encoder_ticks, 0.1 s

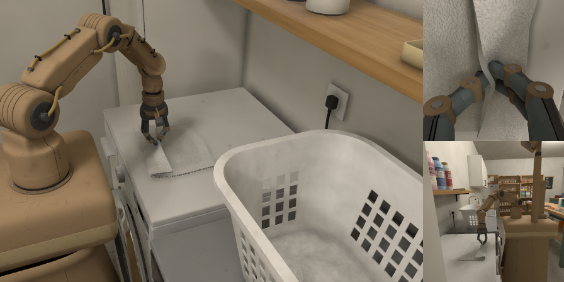R joints -38 61 75 -13 51 -152, 362 240 50, 0 0 -100, -100 6 0, 0, tips 0 -9 123, 10 1 124, -10 6 125. Torso joints 532. Camera 101 -717 679, 35 77 -54, 92 -40 3
1613,2740,2899,1895,2633,317,0,0,-9,123,10,1,124,-10,6,125,532

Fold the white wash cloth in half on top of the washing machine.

1646,2805,2751,1865,2732,256,0,0,6,116,10,-9,118,-10,-6,119,532
